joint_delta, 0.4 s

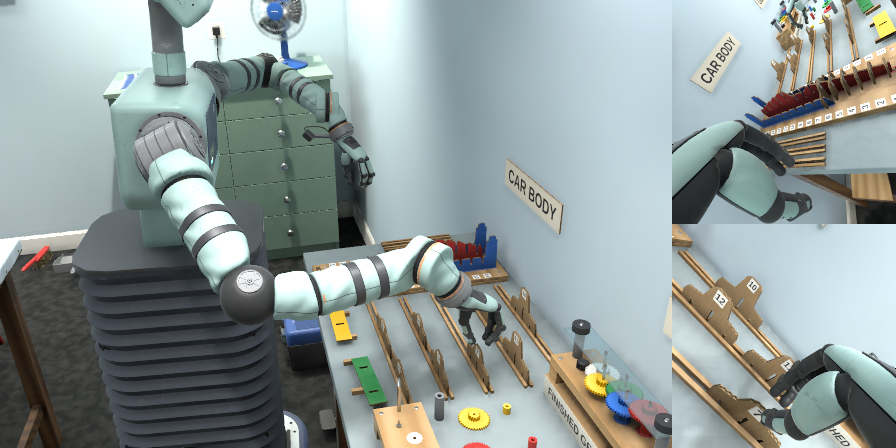R joints 29 55 -20 85 68 -64 31, 559 -394 62, 3 0 -100, 100 8 3, 13, tips 13 26 104, 18 52 106, 3 52 106. L joints 52 78 -59 129 78 -53 38, 408 192 137, 0 0 -100, -70 71 0, 30, tips 12 -18 105, 18 -60 106, 4 -61 105. Torso joints 286. Base. Camera 265 -1309 751, 5 90 -43, 100 -8 -5

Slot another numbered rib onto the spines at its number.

R500498499502495499504501t500500500i500501500m500500500 L500500500500500500500501t500500500i500500500m500500500 B500500500
